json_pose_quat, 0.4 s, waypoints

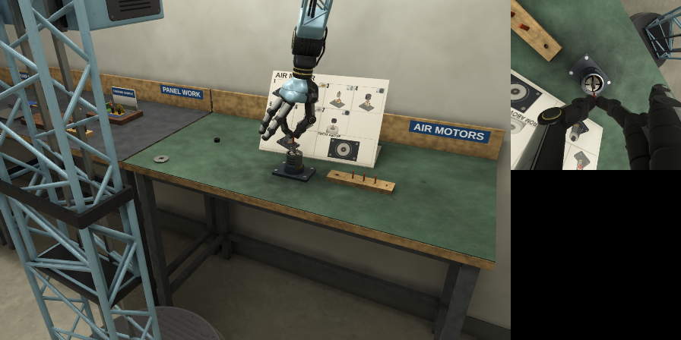R 543 -259 145, -9 9 -99, -74 66 13, 0, tips 0 -11 175, 30 103 173, 0 9 178, -30 95 176. Camera -506 -778 625, 75 47 -47, 53 -85 -2
{"arm": {"position": [0.543, -0.259, 0.145], "rotation": [0.026, 0.406, -0.912, -0.058], "gripper": 0.000, "thumb": [0.000, -0.011, 0.175], "index": [0.030, 0.103, 0.173], "middle": [0.000, 0.009, 0.178], "ring": [-0.030, 0.095, 0.176]}}

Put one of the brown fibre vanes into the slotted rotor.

{"arm": {"position": [0.544, -0.258, 0.138], "rotation": [0.025, 0.409, -0.911, -0.057], "thumb": [0.000, 0.003, 0.169], "index": [0.030, 0.109, 0.169], "middle": [0.000, -0.014, 0.166]}}
